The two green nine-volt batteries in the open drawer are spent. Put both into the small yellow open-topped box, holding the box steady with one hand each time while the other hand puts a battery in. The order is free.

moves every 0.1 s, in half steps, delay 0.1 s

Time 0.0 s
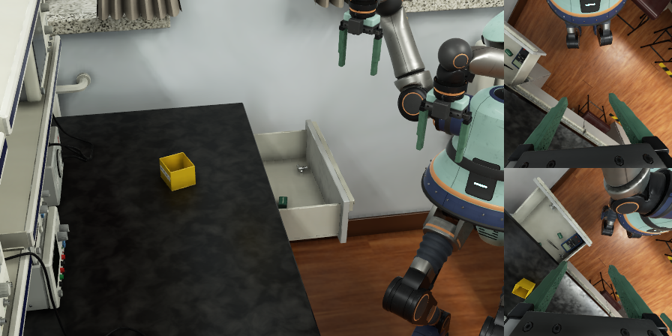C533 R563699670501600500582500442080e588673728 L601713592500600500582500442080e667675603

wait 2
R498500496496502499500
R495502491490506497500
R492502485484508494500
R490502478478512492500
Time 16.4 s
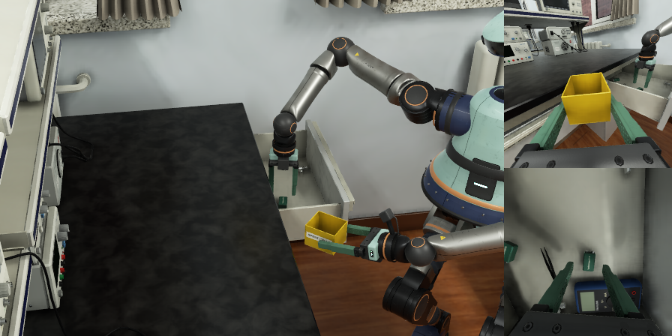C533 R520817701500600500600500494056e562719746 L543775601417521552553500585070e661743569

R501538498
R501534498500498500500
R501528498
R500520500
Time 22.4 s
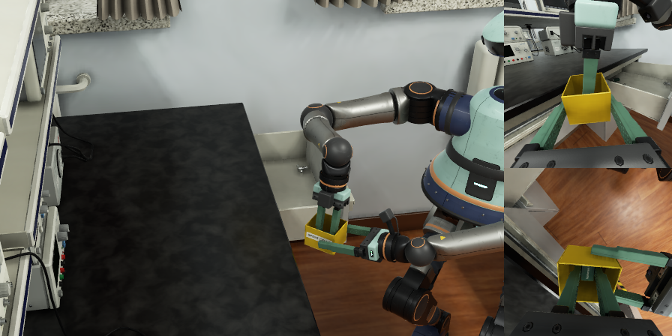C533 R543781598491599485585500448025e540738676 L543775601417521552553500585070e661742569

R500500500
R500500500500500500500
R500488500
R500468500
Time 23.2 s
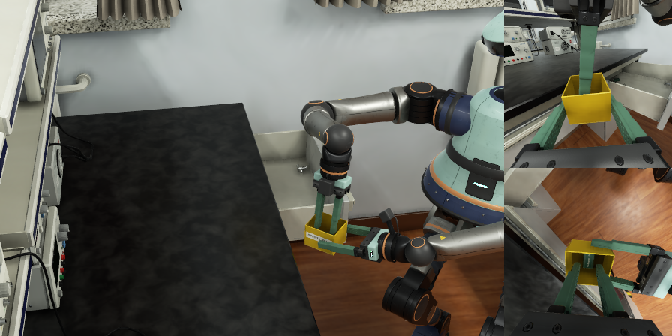C533 R543770598491598485585500448031e540734675 L543775601417521552553500585070e661742569

R491436560475508492500
R488460571469506490500
R482486574469502487538
R478506573468500486500
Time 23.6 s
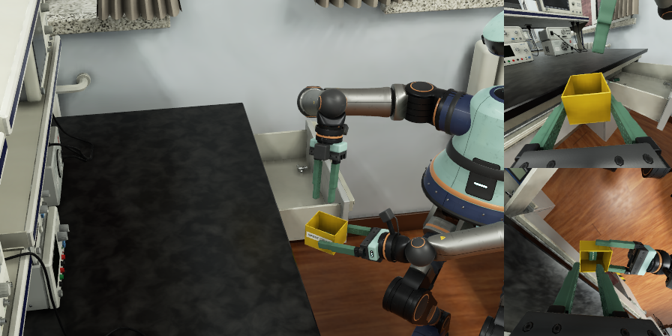C533 R541756609495595469583487445031e538731692 L543775601417521552553500585070e661742569

R475526570469500487500
R475542570472498490500
R473554569474498494500
R469562571477502499500
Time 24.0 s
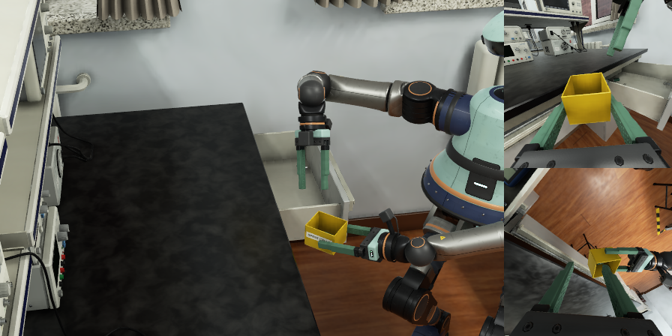C533 R536761625504585448581467451059e545734723 L543775601417521552553500585070e661742569

R472564571485504503500
R474564572491504508500
R472564576494506513500e559476557
R473562579499508517500
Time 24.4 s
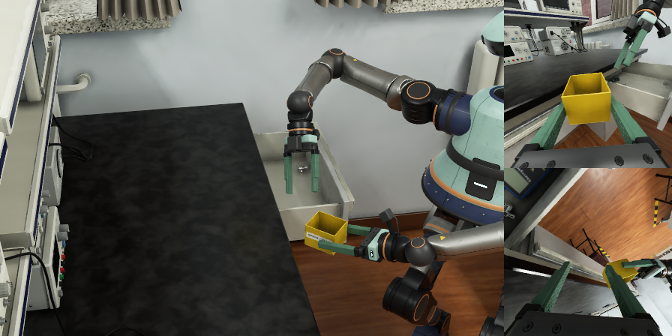C533 R530775641502578437581462455069e559726744 L543775601417521552553500585070e661742569

R474558580502510520500
R470556585502514523500
R468552588503516524500
R465550588505516525500
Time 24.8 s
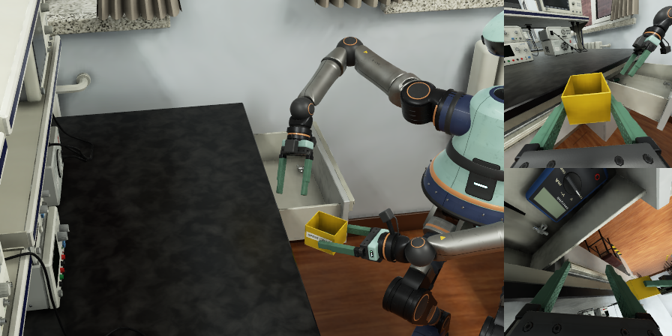C533 R523788659485577437581473448069e571721753 L543775601417521552553500585070e661742569

R461548587505516525500
R455546588503518524500
R452546582502520523500
R447546581502520523500
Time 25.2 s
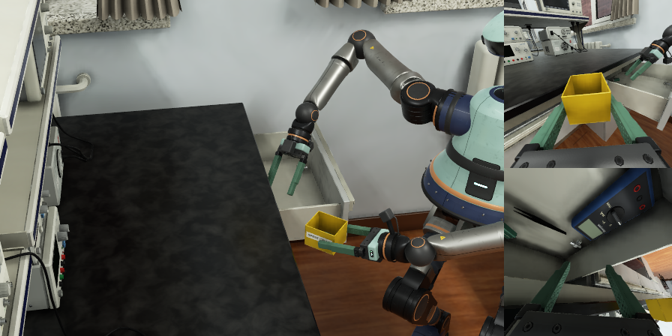C533 R515799678464573442578490438069e579718758 L543775601417521552553500585070e661742569

R443544577499520520500e477488484
R441540570499520517500e461488475
R441540568496520515500e460504477
R435542565493520515500
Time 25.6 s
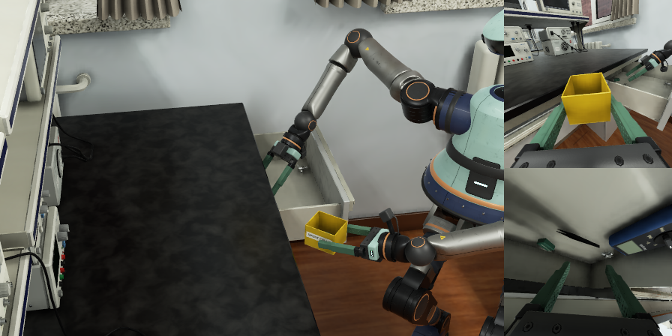C533 R503809694445566449569500427069e575716755 L543775601417521552553500585070e661742569

R435540558491518514500
R440536546491518511500
R445530535492516509500
R452524523494512508500
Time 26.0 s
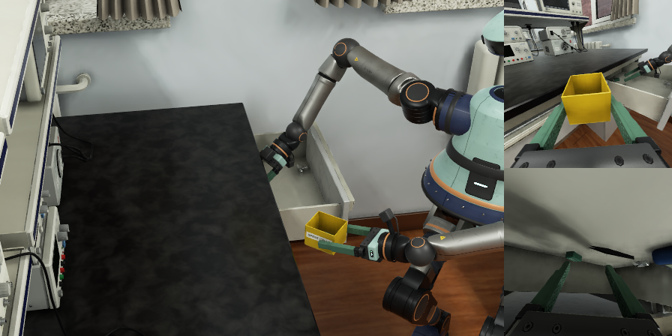C533 R490818706433557453558501419069e566723750 L543775601417521552553500585070e661742569

R464518512496508505500
R482510506
hold
hold
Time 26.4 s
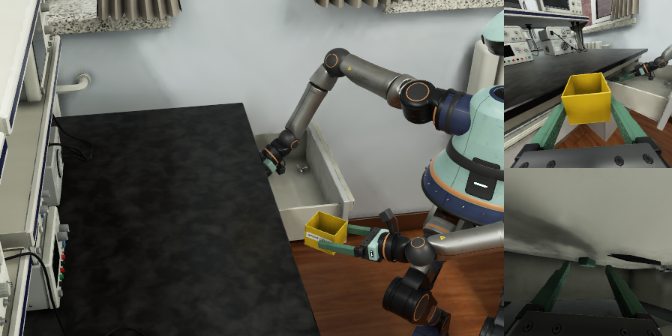C533 R482822709428553455553500415069e561728746 L543775601417521552553500585070e661742569

R485506490
R467512483
R463514479
R464510480
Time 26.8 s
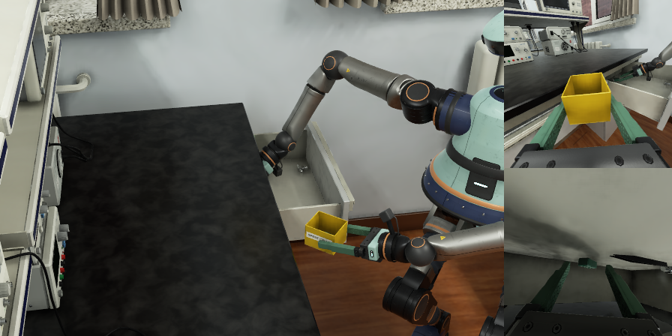C533 R479823707428553455553500415069e558730744 L543775601417521552553500585070e661742569

R469508484
R478506489
R488502495
hold
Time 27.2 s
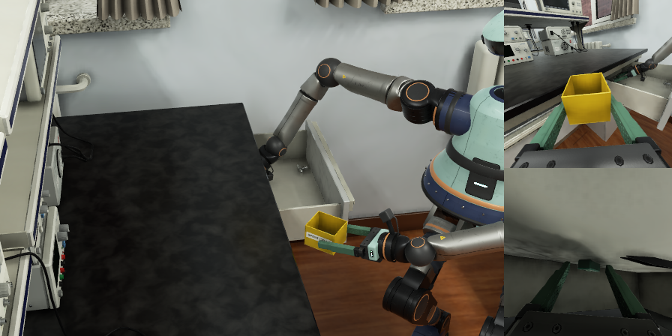C533 R472825703428553455553500415069e554733739 L543775601417521552553500585070e661742569

hold
R500500500498500499460
R500500500498500499460
R500500500500500500460
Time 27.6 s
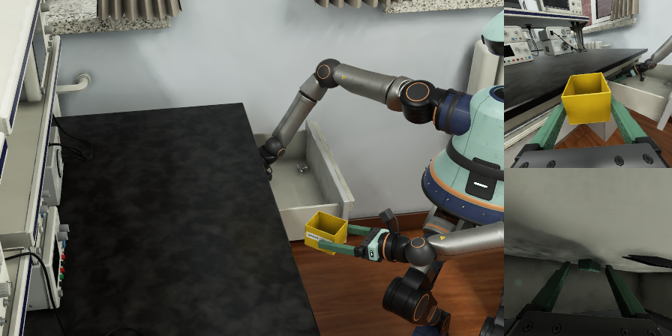C533 R472825703428553455553500415063e554734739 L543775601417521552553500585070e661742569

R500500500500500500460
R502500501500500500460
R502500501500500500490
R500500500500500500472
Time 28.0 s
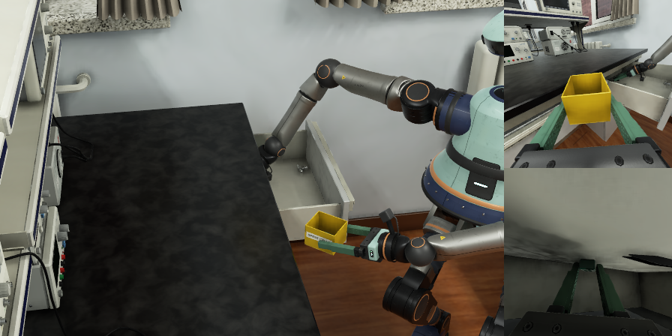C533 R472825703428553455553500415027e554734739 L543775601417521552553500585070e661742569

hold
hold
R500500500
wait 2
R515494510
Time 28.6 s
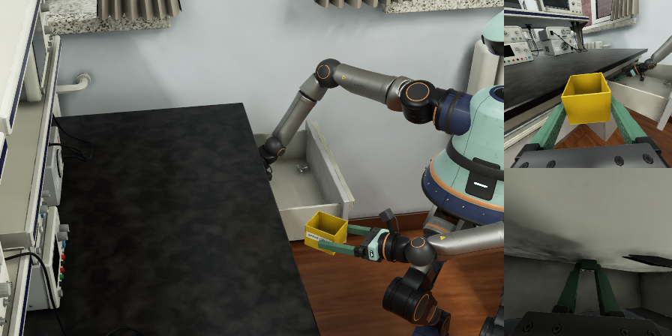C533 R472825703428553455553500415025e554734739 L543775601417521552553500585070e661742569

R531486519501500498500
R546476520501498498500
R558470512501496496500
R574460497503492490500
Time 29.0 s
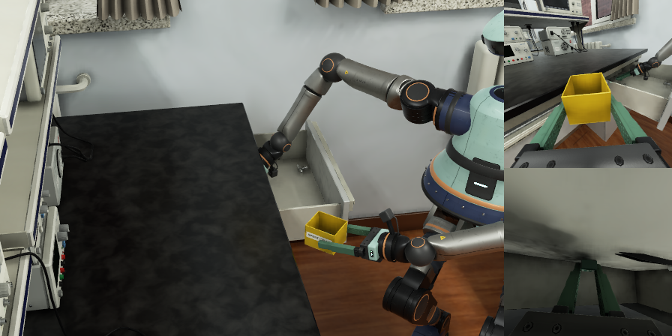C533 R477822706429554455553500415025e558730744 L543775601417521552553500585070e661742569

R583454473504486485500e560452543
R581452453504482483500e557448532
R576452441505482481500
R568454432505484481500
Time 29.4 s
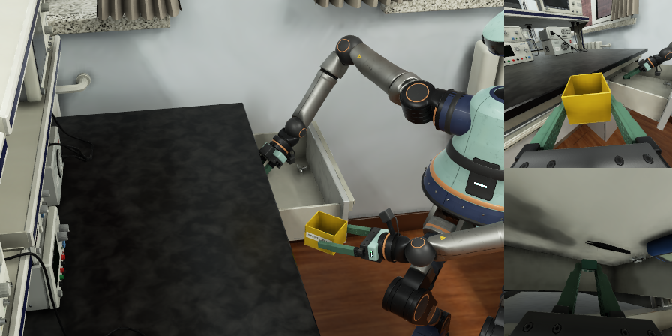C533 R494813702439562451560497420025e571719753 L543775601417521552553500585070e661742569

R562456424504486483500
R553456419504488485500e513478500
R547452416503488487500e510496503
R541450414503488487500e502502501
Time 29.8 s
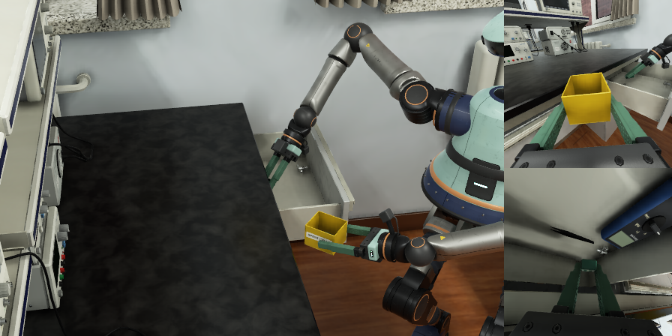C533 R508803687452572449567492426025e576711753 L543775601417521552553500585070e661742569

R537450416505490488500e491506498
R532446415505490491500
R530442415504492493500
R529446419502492494500
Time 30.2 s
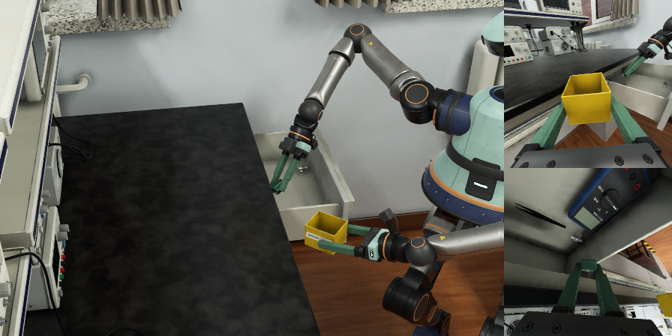C533 R516791669462577449572489431025e574712753 L543775601417521552553500585070e661742569

R529444419504492495500
R528444417504492498500
R527444415503492500500
R526446417503492500500
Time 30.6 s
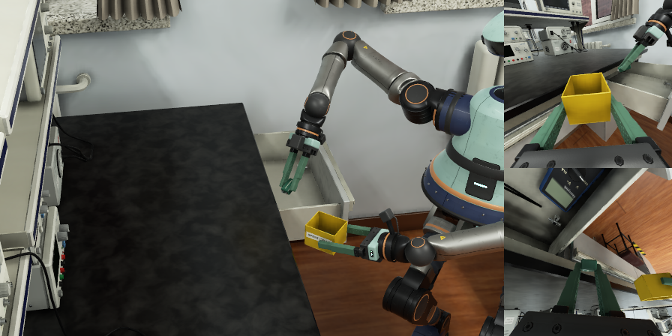C533 R521780653467580449575489435025e565717748 L543775601417521552553500585070e661742569

R527448418503492503500
R530452415503492505500
R529454412503492505500
R529462409503492505500e438574375
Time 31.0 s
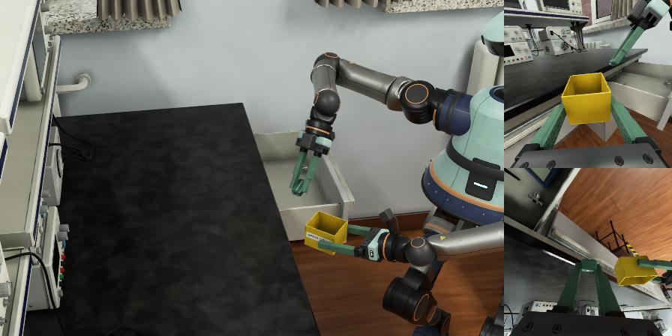C533 R528767632469580449579492440025e550730734 L543775601417521552553500585070e661742569

R532472409505492507500e454550372
R532480412505492507500
R530490421505494504500
R527498431503494503500
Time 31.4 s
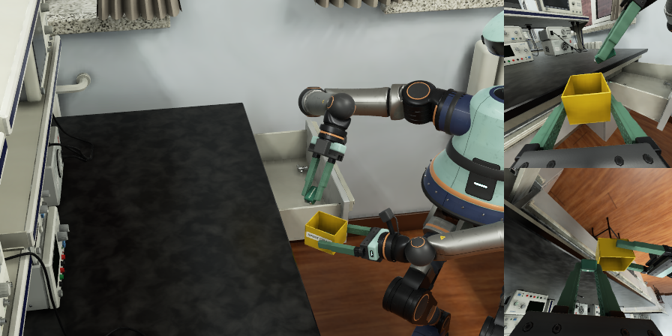C533 R535760613469581450583497444025e540742706 L543775601417521552553500585070e661742569

R525502440502494501500
R520504449503496500500
R516506459503496500500
R511504478
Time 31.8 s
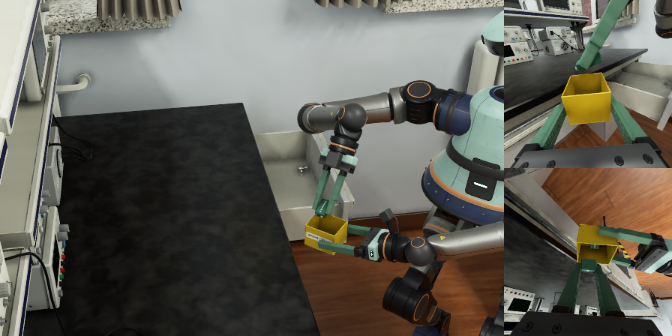C533 R540760599470582451585500447025e539745689 L543775601417521552553500585070e661742569

hold
R500500500
hold
R500502500
R500520500
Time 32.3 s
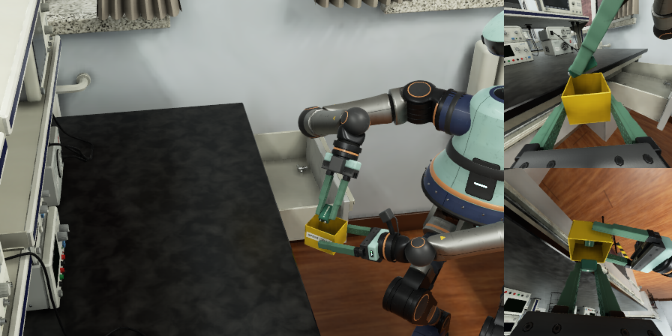C533 R542761596471582451586500448025e539745686 L543775601417521552553500585070e661742569

R500540500
R500550500
R502548501
R502538501
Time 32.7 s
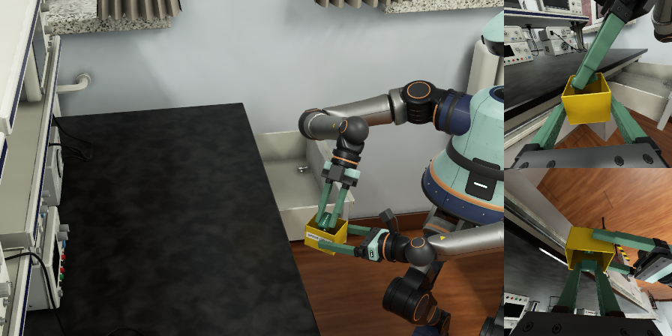C533 R542768596470582451586500448025e540748688 L543775601417521552553500585070e661742569

R500528500
R500514500
hold
hold
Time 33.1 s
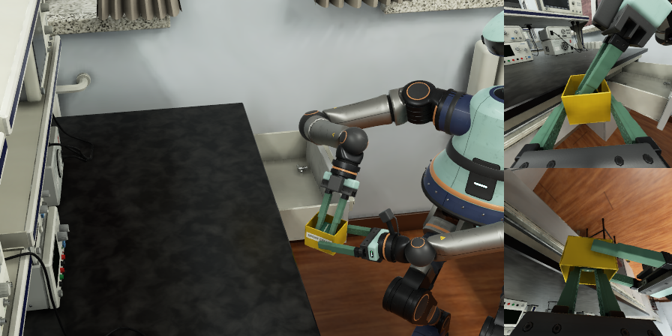C533 R542774596471582451586500448025e540751690 L543776601417521552553500585070e661742569

hold
R500502500500502500510
R500502500500502500506
hold
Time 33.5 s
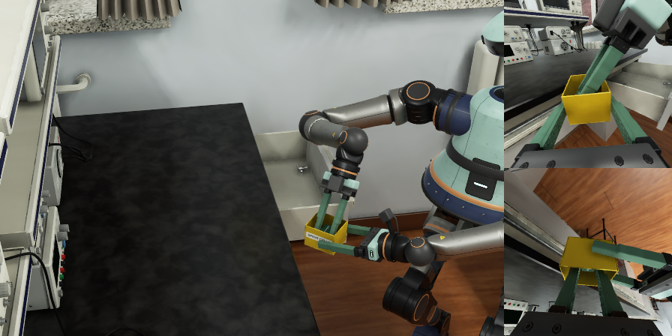C533 R542775596470582451585500448033e540751690 L543775601417521552553500585070e661742569

hold
R502490501
R502472504
R502454510499500502500
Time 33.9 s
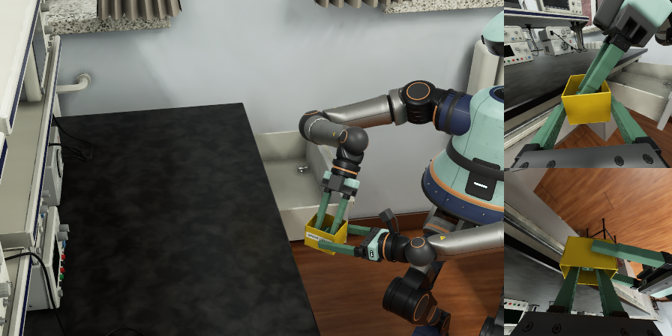C533 R542773597470582451585500447031e540751690 L543775601417521552553500585070e661742569

R504446517497500503500
R495452527493500505493
R486472538488500508500
R479490540488500508500
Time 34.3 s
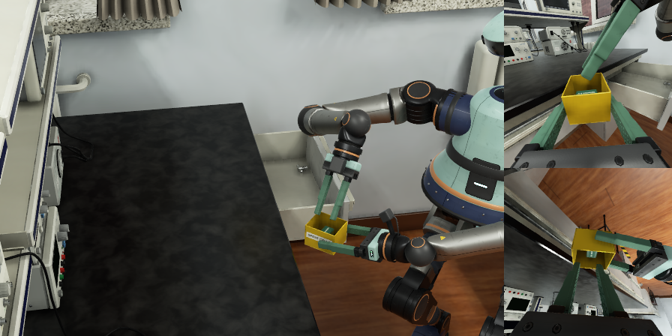C533 R541763601468579448585500447031e539747692 L543775601417521552553500585070e661742569

R477502533491500505500
R482504521
R492502509499500502500
hold
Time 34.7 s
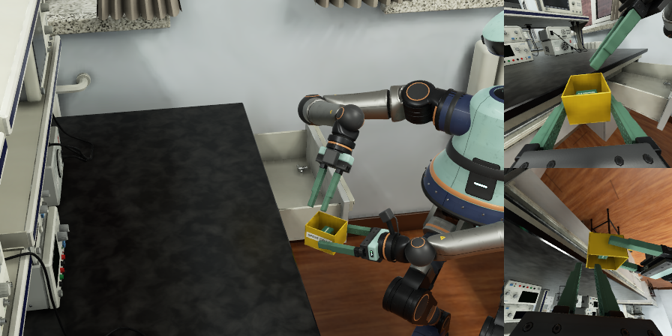C533 R537763607465575443585500447024e540746705 L543775601417521552553500585070e661742569

hold
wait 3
R495514493
R490526487
R489530485
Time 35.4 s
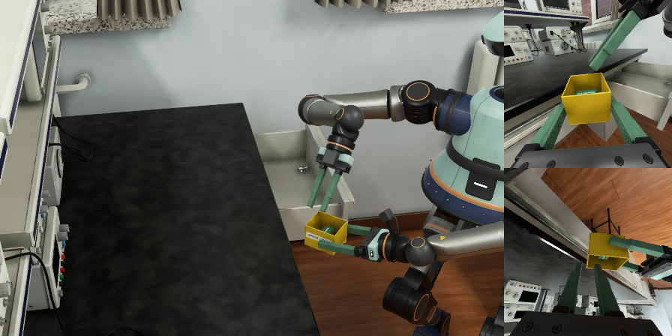C533 R537764607465574443585500447024e540746705 L543775601417521552553500585070e661742569

R490528487
R493524489e500502500
R496520492
R497508497
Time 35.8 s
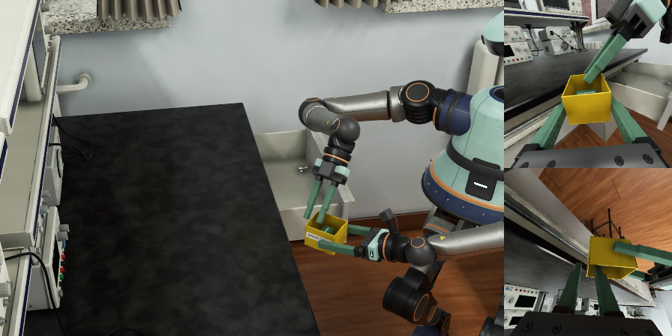C533 R535770604465575443585500448024e540748704 L543775601417521552553500585070e661742569

hold
R500500500
R500500500500498500476
hold
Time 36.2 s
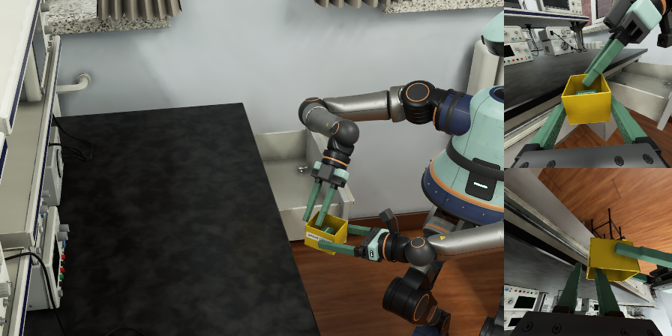C533 R535771604465574443585500447024e541748705 L543775601417521552553500585070e661742569

hold
hold
hold
hold
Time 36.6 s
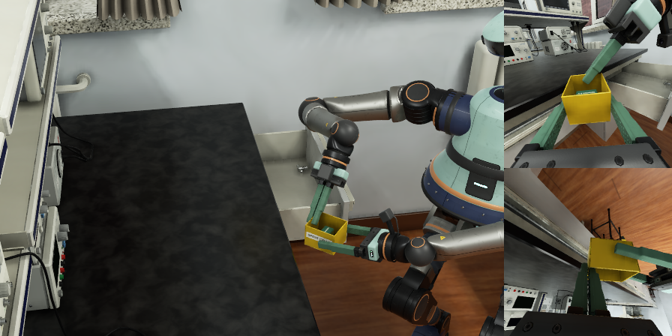C533 R535771603465574443586500448001e541748705 L543775601417521552553500585070e661742569

hold
hold
R500500500500500500500 L500500500500500500510
hold
hold
